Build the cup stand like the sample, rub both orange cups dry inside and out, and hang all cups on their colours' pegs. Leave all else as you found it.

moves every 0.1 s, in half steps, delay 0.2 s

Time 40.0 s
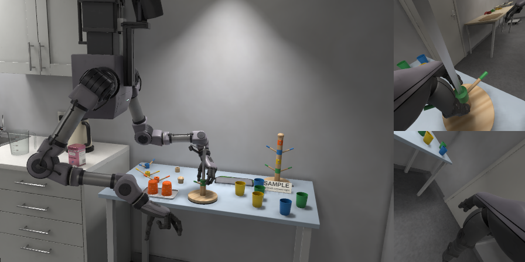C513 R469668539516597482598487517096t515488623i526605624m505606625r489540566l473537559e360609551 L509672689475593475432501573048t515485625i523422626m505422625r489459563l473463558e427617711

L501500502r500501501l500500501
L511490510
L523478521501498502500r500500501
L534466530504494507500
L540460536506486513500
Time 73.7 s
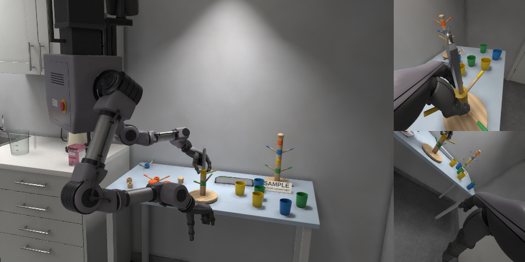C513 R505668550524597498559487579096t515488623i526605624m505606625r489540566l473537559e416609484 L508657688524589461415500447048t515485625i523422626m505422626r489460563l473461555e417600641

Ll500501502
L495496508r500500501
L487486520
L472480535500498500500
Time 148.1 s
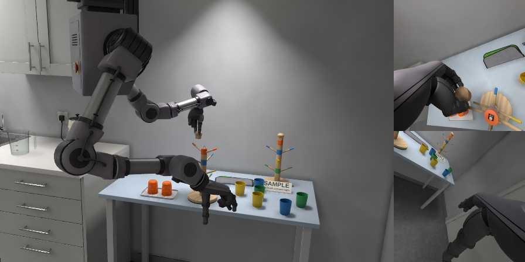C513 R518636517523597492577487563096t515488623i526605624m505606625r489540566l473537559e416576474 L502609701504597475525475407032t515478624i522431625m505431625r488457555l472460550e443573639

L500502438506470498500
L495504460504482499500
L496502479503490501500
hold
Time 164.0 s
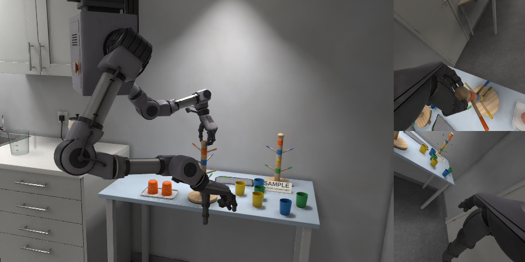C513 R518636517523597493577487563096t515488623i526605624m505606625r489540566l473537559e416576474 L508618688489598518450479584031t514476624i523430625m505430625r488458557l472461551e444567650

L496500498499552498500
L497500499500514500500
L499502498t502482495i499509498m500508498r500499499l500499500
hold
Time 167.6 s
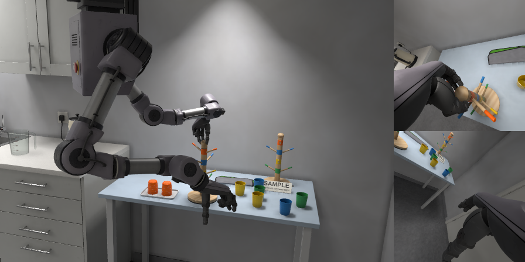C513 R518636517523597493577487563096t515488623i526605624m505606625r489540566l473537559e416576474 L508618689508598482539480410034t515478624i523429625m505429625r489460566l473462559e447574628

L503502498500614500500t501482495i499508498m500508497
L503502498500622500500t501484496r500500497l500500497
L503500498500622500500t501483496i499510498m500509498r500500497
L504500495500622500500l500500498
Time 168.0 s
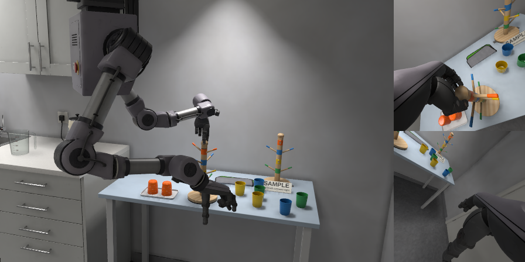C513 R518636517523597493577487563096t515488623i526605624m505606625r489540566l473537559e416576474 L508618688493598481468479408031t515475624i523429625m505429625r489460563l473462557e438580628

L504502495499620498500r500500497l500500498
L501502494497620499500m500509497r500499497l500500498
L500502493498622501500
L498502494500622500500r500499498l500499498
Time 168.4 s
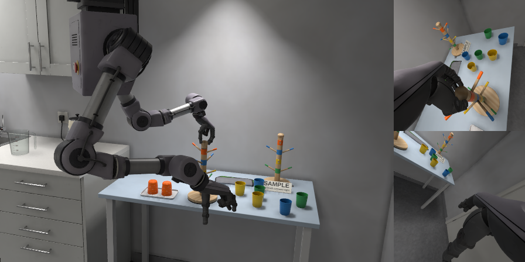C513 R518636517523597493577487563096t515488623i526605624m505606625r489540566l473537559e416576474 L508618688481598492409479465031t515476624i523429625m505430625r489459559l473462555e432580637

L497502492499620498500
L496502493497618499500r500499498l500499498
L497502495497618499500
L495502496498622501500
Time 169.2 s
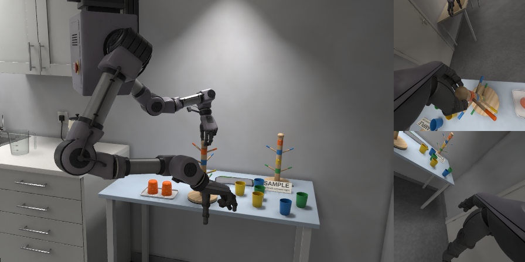C513 R518636517523597493577487563096t515488623i526605624m505606625r489540566l473537559e416576474 L508618688495598520478479595031t515476624i523430625m505430625r488457555l472460551e449563650

L499502498
L499502498500500500500
hold
hold
L499500498500500500500
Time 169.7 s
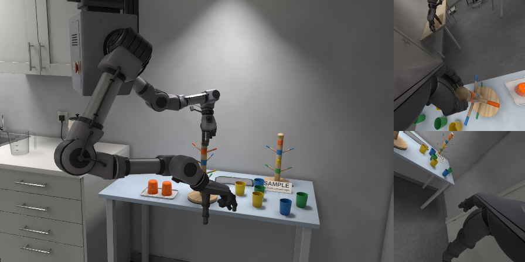C513 R518636517523597493577487563096t515488623i526605624m505606625r489540566l473537559e416576474 L508618688498598520491480598031t515476624i523430625m505430625r488457555l472460551e451561650

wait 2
Lt503482495l500499500
L500502500t503484496i500506499m500506498
L500502500500494500500t501493499i500502500m500503500
L500502500500484500500t499500500i500499500m500499500l500501500
L500502500502448499500t500501500
L503504501502408499500i500499500
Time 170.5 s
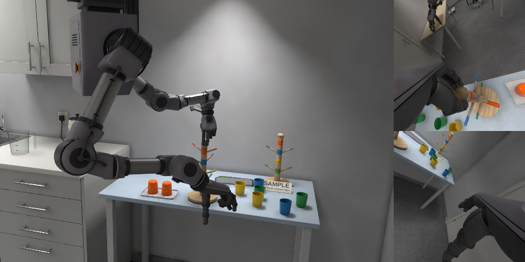C513 R518636517523597493577487563096t515488623i526605624m505606625r489540566l473537559e416576474 L508618688497598520488480597033t514478624i523430625m505430625r488457555l472460551e451561651

L503504501500384500500t501500500i500499500m500499500
L504500502500376500500t501501500i500497500m500498500
L505498504502376499500t501503500i500496500m500496500
L503500505502376499500i500498500
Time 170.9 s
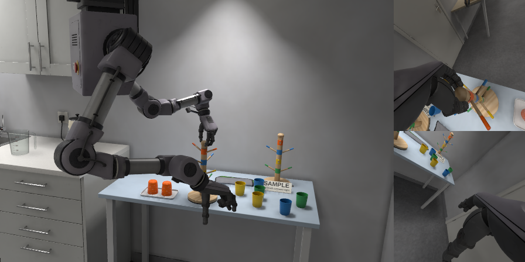C513 R518636517523597493577487563096t515488623i526605624m505606625r489540566l473537559e416576474 L508618687483598513426479564036t514479625i523428625m505427625r488457555l472461551e439571648

L503500505501378497500t500502500
L503498505502378496500m500500499r500502504l500501503
L502498506503374498500i500499500m500501500r500501505l500502505
L501498504502376499500r500501505l500502506
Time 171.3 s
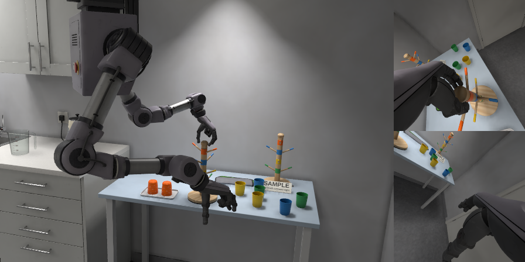C513 R518636517523597493577487563096t515488623i526605624m505606625r489540566l473537559e416576474 L508619688479598495404479483041t515481624i523426625m505424625r488457556l472461551e432579640

L501498504502376499500m500500501r500501506l500501505
L498498504503376501500
L498498504503378501500r500501504l500500502
L498498504503376501500r500501502
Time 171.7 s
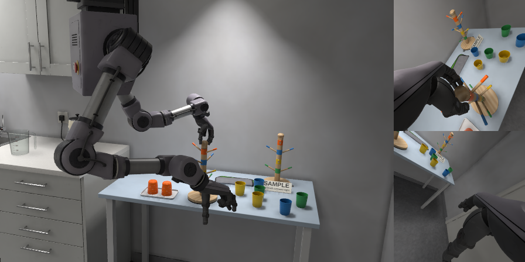C513 R518636517523597492577487563096t515488623i526605624m505606625r489540566l473537559e416576474 L508619688490598481451478415042t515482624i523425625m505425625r489459563l473463558e436580630

L497498502503376501500
L497498502503380501500r500500501
L498496501503416501500
hold
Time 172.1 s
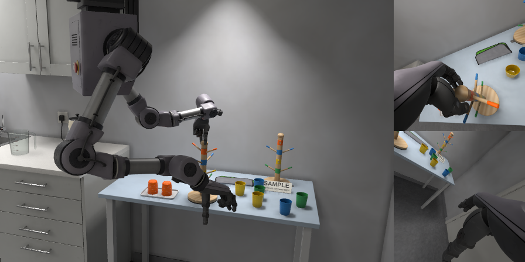C513 R518636517523597492577487563096t515488623i526605624m505606625r489540566l473537559e416576474 L508619688508598480535479409042t515482624i523425625m505425626r489460565l473463559e446575628

L500498500500492500500
L500500500
hold
Lt500499500m500501500
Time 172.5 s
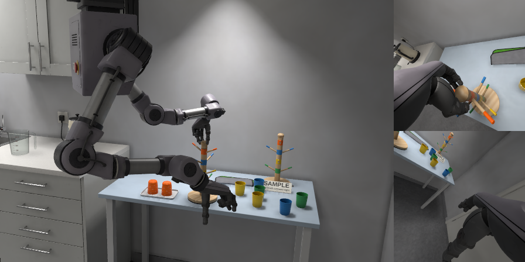C513 R518636517523597493577487563096t515488623i526605624m505606625r489540566l473537559e416576474 L508618688511598482549479415042t515482624i523425625m505425626r489460566l473463559e448573629

L500500500500506500500t500495500i500503501m500505500
L501500502500512500500i499507501
L501500502500514500500t500495500i499509500m500505500
L500500500500518500500t500499500i500503500
L502500499500548500500t501493499i500503499m500503499
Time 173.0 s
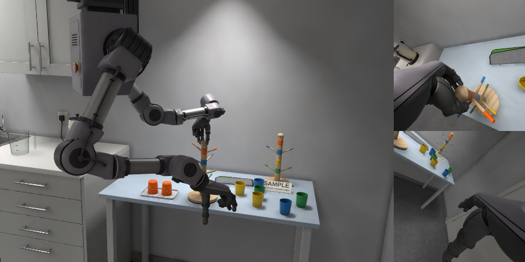C513 R518636517523597493577487563096t515488623i526605624m505606625r489540566l473537559e416576474 L508618689510598482544479413035t515478625i523428626m505429626r489460566l473463559e447574629

L503502498500588500500t501486497i500506498m500506498r500500497l500500498
L503502498500614500500t501480495i499510498m500509497
L505502497500620500500t501482495i499510498r500500497l500500497
L505502497500622500500t501482495i499511497m500510496r500500497
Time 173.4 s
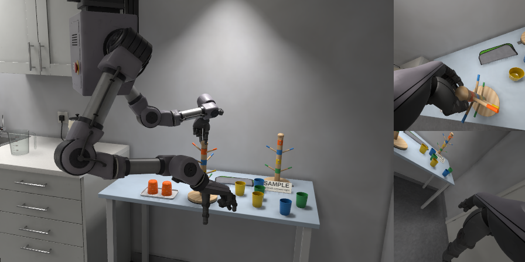C513 R518636517523597493577487563096t515488623i526605624m505606625r489540566l473537559e416576474 L508618688501598479503479402032t515476624i523429626m505430625r489460564l473463558e441578628

L504502495500622500500l500500498
L501502494499620498500m500510497r500500497l500500498
L500502493499620498500
L500502493500622500500i499510498r500499497l500499498
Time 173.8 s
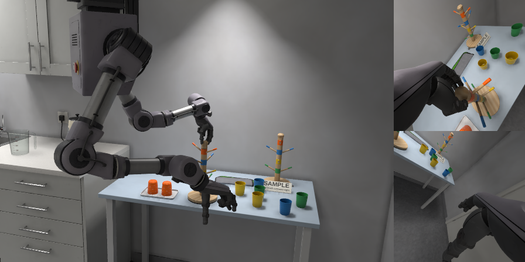C513 R518636517523597493577487563096t515488623i526605624m505606625r489540566l473537559e416576474 L509618688483598488421479443031t514476624i523430625m505430625r489460561l473463555e433581634

L498502494500620500500
L498502494498622501500
L496502493497618499500r500499498l500499498
L496502493497618499500
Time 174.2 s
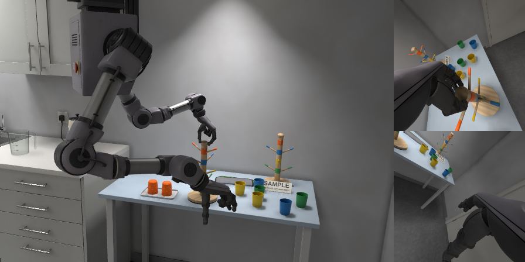C513 R518636517523597493577487563096t515488623i526605624m505606625r489540566l473537559e416576474 L508618688479598503403479513031t514476624i523430625m505430625r488459558l473462553e434576644

L495502496500622500500
L493502497500622500500
L493502497498618501500t503481495r500499499l500499499
L494500499498584501500
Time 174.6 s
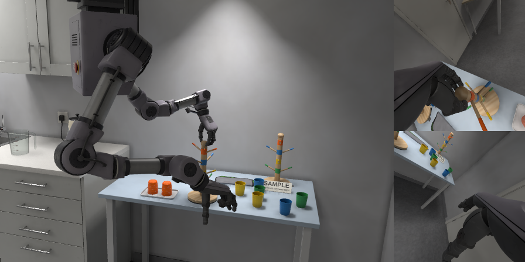C513 R518636517523597493577487563096t515488623i526605624m505606625r489540566l473537559e416576474 L508618688489598518446479582031t514476624i523430625m505430625r488458556l472461552e445566650

hold
L497502499500508500500
hold
hold
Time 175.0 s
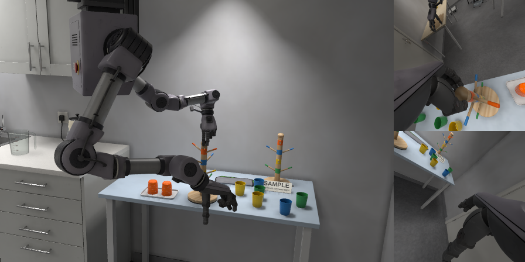C513 R518636517523597493577487563096t515488623i526605624m505606625r489540566l473537559e416576474 L508618688498598520490480597031t514476624i522430625m505431625r488457555l472460551e451561650

L499502498500492500500t503483496i499508498m500507497
L499502498500480500500t501493499i500503499m500503499
L500502500501442502500t501500500i500499500m500499500
L503502501501402502500t500501500
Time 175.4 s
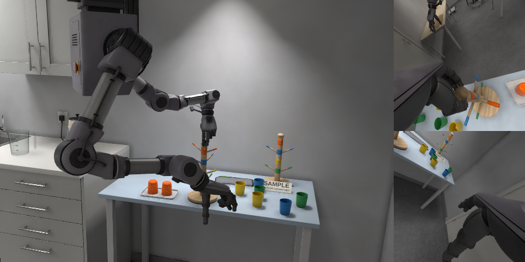C513 R518636517523597493577487563096t515488623i526605624m505606625r489540566l473537559e416576474 L508618688497598520488480597031t514477624i522431625m505431625r488457555l472460551e450561650

L501502502502380499500i500499500m500499500
L502502503501376497500t501500500i500499500m500499500
L503500505501372497500t501502500i500497500m500499500
L504498507502374499500t501504500i500496500m500497500
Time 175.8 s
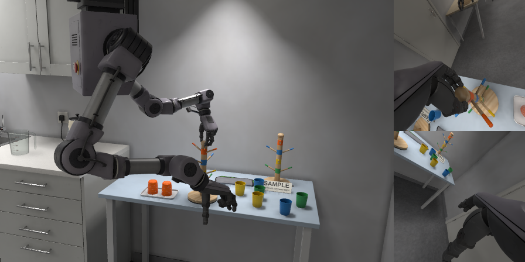C513 R518636517523597493577487563096t515488623i526605624m505606625r489540566l473537559e416576474 L508619687484598514431479569035t514479624i523429625m505428626r488457555l472460551e438572648

L503498505502376499500t500503500
L503498505502374499500m500498499
L502498506503376498500i500499500r500500501
L501498504503374498500r500501502l500501501
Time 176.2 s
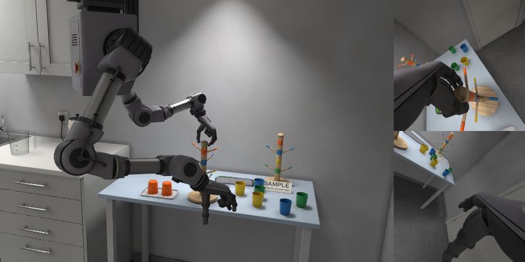C513 R518636517523597493577487563096t515488623i526605624m505606625r489540566l473537559e416576474 L508619688478598497403478490042t514482624i523425625m505425626r488457555l472460551e432579639

L499498506503376498500r500501505l500501504
L498498504502376499500r500501505
L498496504502376499500t501500500r500501505l500501505
L499496503503376501500r500501505l500501504
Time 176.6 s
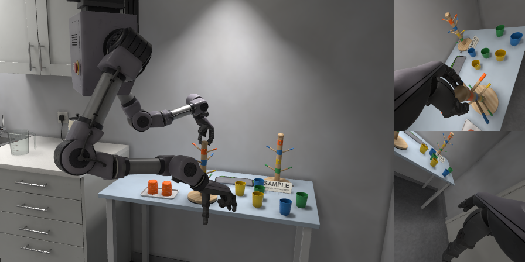C513 R518636517523597492577487563096t515488623i526605624m505606625r489540566l473537559e416576474 L508619688488598482446478419042t514482624i523425625m505424625r488458559l473461553e436580630

L498498504503376501500r500502504l500501504
L497498502503382501500
L498496501503424501500r500501502
L501496502503470501500r500500501l500500501
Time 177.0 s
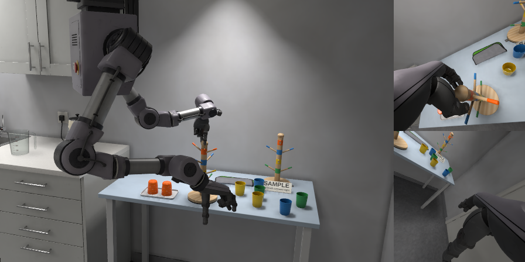C513 R518636517523597492577487563096t515488623i526605624m505606625r489540566l473537559e416576474 L508619688506598479528478406043t515482624i523425625m505424625r489460564l473462558e446574628

hold
hold
hold
hold
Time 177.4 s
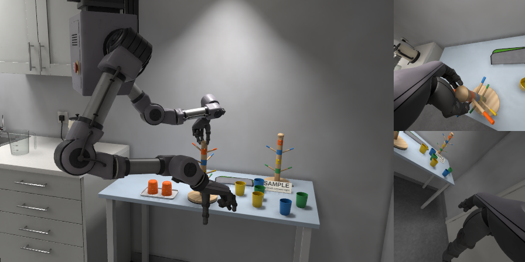C513 R518636517523597493577487563096t515488623i526605624m505606625r489540566l473537559e416576474 L508618688510598482549480415043t515482624i523425625m505424625r489460566l473462559e448573629

L500500500500506500500t500497500i500503500m500503500
L500500500500512500500t500493500i499507500m500506500
L500500500500514500500t500490500i500505500m500509500
L500500500500522500500t500496500i500502500m500504500
L503500501500556500500t500499499m500499500
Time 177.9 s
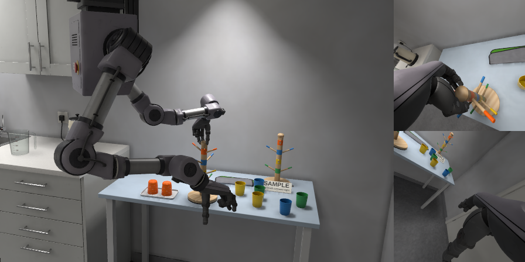C513 R518636517523597493577487563096t515488623i526605624m505606625r489540566l473537559e416576474 L508618688509598482543480412034t515478625i523428626m505429625r489460566l473462559e447574628

L504502499500594500500t500493498i500505499m500502499r500500499l500500499
L503502498500616500500t501486496i499509498m500506498r500500497l500500497
L503502498499622498500t501482496i499511498m500509498
L502500496499620498500r500500497
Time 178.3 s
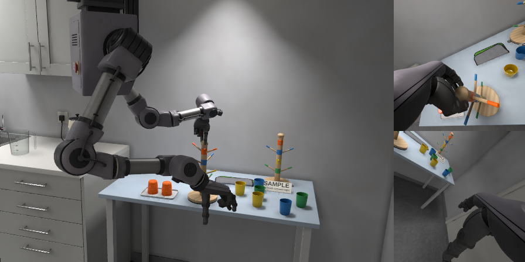C513 R518636517523597493577487563096t515488623i526605624m505606625r489540566l473537559e416576474 L508618688497598480487479403033t516476624i523429625m505429625r489460565l473462558e440578628

L502500496499622498500m500508497r500500497l500500498
L501502494500620500500l500500498
L501502494500620500500m500509497r500500497l500500498
L498502494499618498500t501483496r500499497l500499498
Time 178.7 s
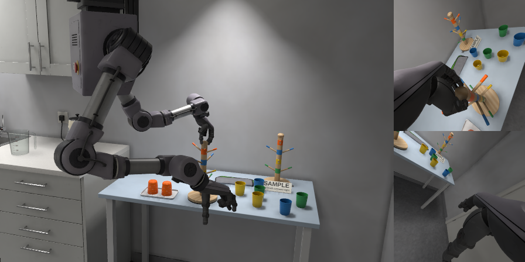C513 R518636517523597493577487563096t515488623i526605624m505606625r489540566l473537559e416576474 L508618688482598489418479447031t515476624i523429626m505430625r489460561l473462555e433580634

L498502494497622499500
L498502494498622501500r500499498l500499498
L497502495498620501500
L495502496497620499500r500499498l500499498
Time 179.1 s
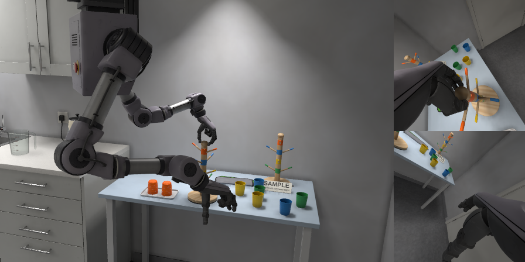C513 R518636517523597493577487563096t515488623i526605624m505606625r489540566l473537559e416576474 L508618688480598506406479528031t515476624i523430626m505430625r488459558l473461553e434576645

L495502496497618499500
L493502497500620500500
L493500497500614500500
L496500498498574501500
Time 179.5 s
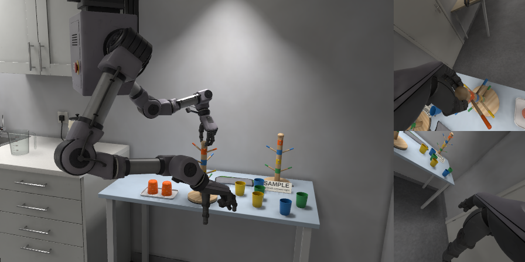C513 R518636517523597493577487563096t515488623i526605624m505606625r489540566l473537559e416576474 L508619688491598519459479589031t514476624i523430626m505430625r488458556l472460551e445566650

L499500498498530501500
L499502498
hold
L499502498500498500500t502486497i500506498m500506498r500499500
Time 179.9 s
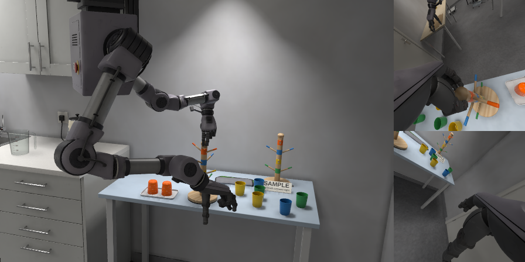C513 R518636517523597493577487563096t515488623i526605624m505606625r489540566l473537559e416576474 L508618688498598520491480597031t514476624i522431625m505430625r488458556l472460551e451561650

L499502498500492500500t501495499i500502499m500502499
L500502500500480500500t500501500i500499500m500499500r500501500
L502502499500442500500r500501500
L503502501500402500500t501500500i500499500m500499500
L503502501500382500500t501500500i500499500m500499500
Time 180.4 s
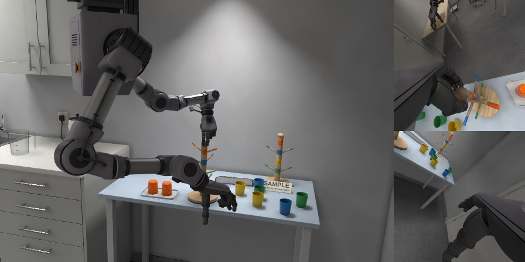C513 R518636517523597493577487563096t515488623i526605624m505606625r489540566l473537559e416576474 L508618688495598520481479596034t514478624i523430625m505429625r488458556l472460551e448563650

L504500502502378499500t501502500i500497500m500497500
L505498504502378499500t500504500i500496500m500496500
L503498505501378497500m500496500
L503500505501378497500t500502500i500498500m500498500
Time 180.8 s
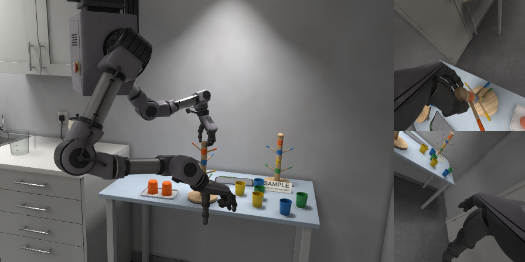C513 R518636517523597493577487563096t515488623i526605624m505606625r489540566l473537559e416576474 L508619688481598510416478550038t515480624i523428625m505426625r488458556l472460551e436574646

L501500504502378499500i500499500m500501500r500501505l500501504
L501500504502378499500m500501500r500501507
L501498504502378499500t501499500r500501508l500501505
L501498504503376501500l500501504
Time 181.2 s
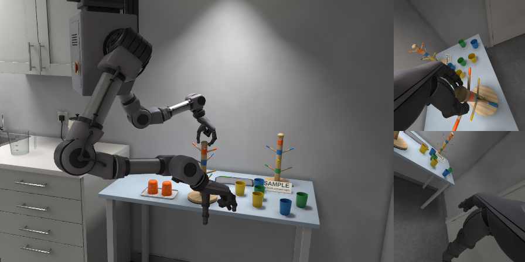C513 R518636517523597492577487563096t515488623i526605624m505606625r489540566l473537559e416576474 L508619688480598492408479468043t514482624i523425625m505424625r488459558l473461553e432580636

L499500503503376501500r500500503l500501504
L498500504503380501500r500500502
L497498502501380502500
L497496502501378502500
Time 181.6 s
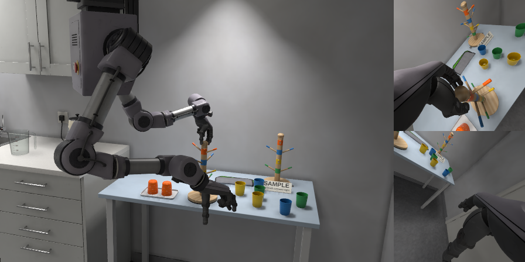C513 R518636517523597492577487563096t515488623i526605624m505606625r489540566l473537559e416576474 L508619688493598480466479408042t515482624i523425625m505425625r489460565l473462558e438579628

L498498501503386501500
L498498501503424501500
hold
hold
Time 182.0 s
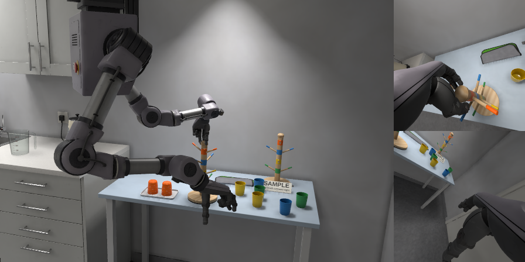C513 R518636517523597493577487563096t515488623i526605624m505606625r489540566l473537559e416576474 L508619688510598482543479412042t515482624i523425625m505425625r489460566l473462559e448573629

hold
L500500500500506500500t500498500i500502500m500501500
L500500500500512500500t500495500i500505500m500505500
L500500500500514500500m500508500
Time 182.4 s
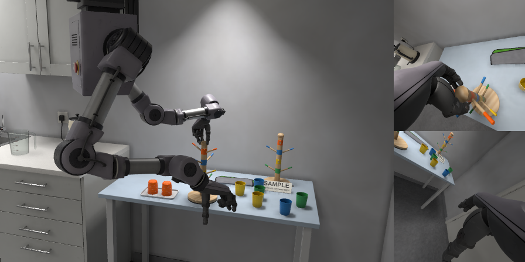C513 R518636517523597493577487563096t515488623i526605624m505606625r489540566l473537559e416576474 L508619688511598482548480415042t515482624i523425625m505425625r489460566l473462559e448573629

L501500502500522500500t500495500i500505500m500505500
L503500501500556500500t500501500i500500499m500501500
L504500499500596500500t500493499i500503499m500502499r500500499
L505502497500618500500t501486497i500506499m500505498r500500497l500500498
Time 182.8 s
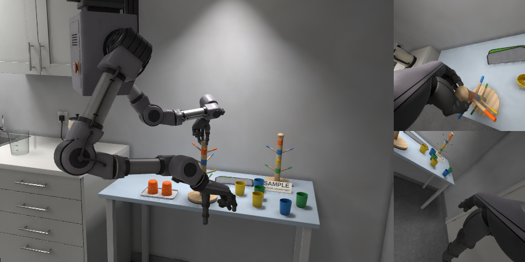C513 R518636517523597493577487563096t515488623i526605624m505606625r489540566l473537559e416576474 L508619689508598481535480409034t515479625i523429626m505430625r489460566l473462559e445575628

L505502497500622500500t501481495i499510498m500509497
L502500496500618500500r500500497l500500497
L502502496500620500500t501482496i499510498m500510497r500500497
L501502494500620500500l500500498
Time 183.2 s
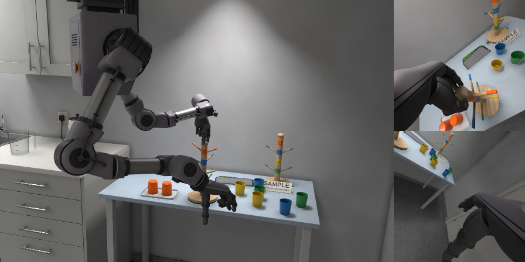C513 R518636517523597493577487563096t515488623i526605624m505606625r489540566l473537559e416576474 L508619688491598482457479412031t515476624i523429625m505430625r489460563l473462557e436580630

L501502494498622501500t502483496r500500497l500500498
L500502493497620499500i499510498r500499497l500500498
L498502494497620499500
L496502493499620498500r500499497l500499498
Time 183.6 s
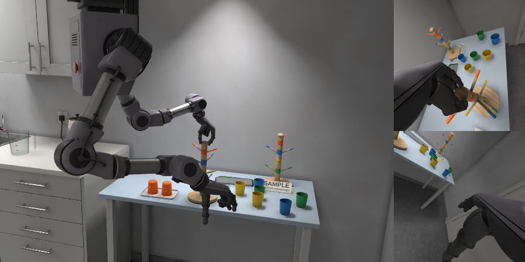C513 R518636517523597493577487563096t515488623i526605624m505606625r489540566l473537559e416576474 L509619688479598495405479476031t515476624i523430625m505430625r489460560l473462555e432579640

L496502493500622500500
L496502493498622501500
L495502496498620501500m500509497r500499499l500499498
L493502497500618500500
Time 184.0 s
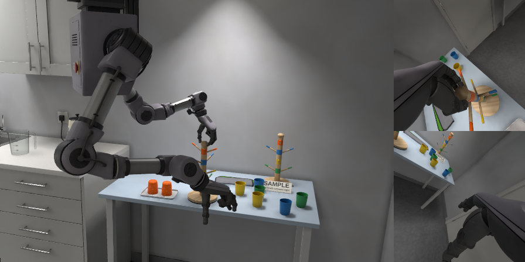C513 R518636517523597493577487563096t515488623i526605624m505606625r489540566l473537559e416576474 L508619688483598512420479556031t515476624i523430625m505430625r488458557l473461553e439571648

L493502497500612500500
L494500499498572501500
L497500499498530501500
hold
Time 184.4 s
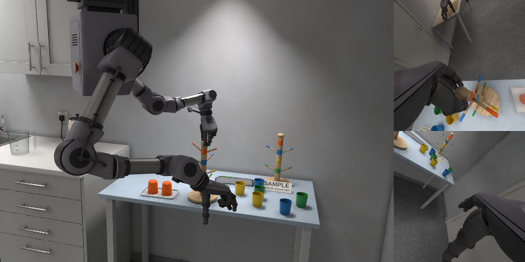C513 R518636517523597493577487563096t515488623i526605624m505606625r489540566l473537559e416576474 L508619688497598520485479597031t514477624i523430625m505431625r488457556l472461551e450561650

hold
L499502498500492500500t502486497i499507499m500506498l500499500
L500502500500480500500t501495499i500502499m500502499
L500502500502442499500t501500500i500499500m500499500l500501500
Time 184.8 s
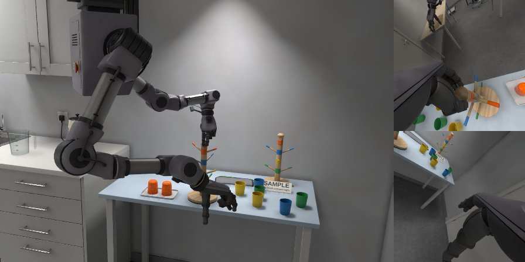C513 R518636517523597493577487563096t515488623i526605624m505606625r489540566l473537559e416576474 L508619688498598520491480598031t515477624i523430625m505431625r488457556l472460551e451561650

L503502501503402501500t501500500l500501500
L501502502500378500500t501500500i500499500m500499500
L505500504499374498500t500501500i500498500
L505500504501374497500t500503500i500496500m500498500
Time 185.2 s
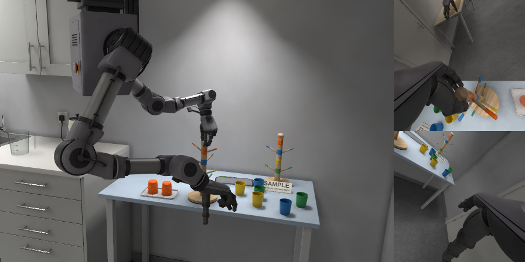C513 R518636517523597493577487563096t515488623i526605624m505606625r489540566l473537559e416576474 L508619687488598517447479582035t514479625i523430625m505428625r488457556l472461551e442569649

L504498507502376499500t500504500i500496500m500497500
L502498506502374499500i500498500
L502498506502374499500m500498499
L501500504503374498500r500501502l500500501
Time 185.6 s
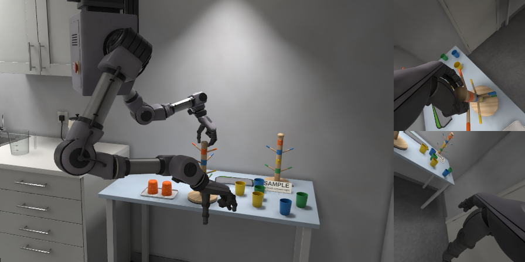C513 R518636517523597493577487563096t515488623i526605624m505606625r489540566l473537559e416576474 L508619688478598501403478511041t514482625i523426625m505425625r488457556l472461551e433578642

L501498504503376498500m500501500l500500502
L501498504503378498500r500501502
L499498506502374499500
L498498504502374499500
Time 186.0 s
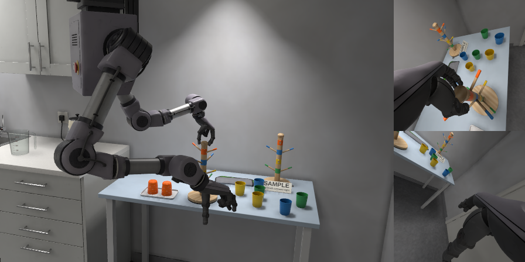C513 R518636517523597492577487563096t515488623i526605624m505606625r489540566l473537559e416576474 L508619688485598485429478433043t514483624i523425625m505425625r488458558l472461552e434581631

L498496504503376501500r500500502l500501502
L498496501503378501500
L498496501503382501500
L498496501503424501500t500499500m500499500r500501502l500500501
